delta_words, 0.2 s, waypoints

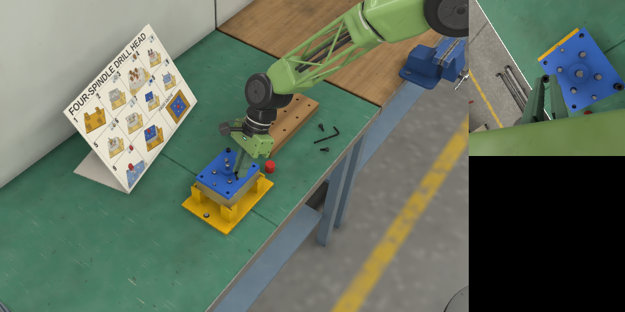R 12 1054 851, -30 89 -35, -52 16 84, 12. Base. Camera 1202, 0 75 66, 100 0 0

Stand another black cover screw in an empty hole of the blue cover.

R left 19 down 6 near 15 tipaway 6 ccw 12 tipleft 4 close 12 B500500500
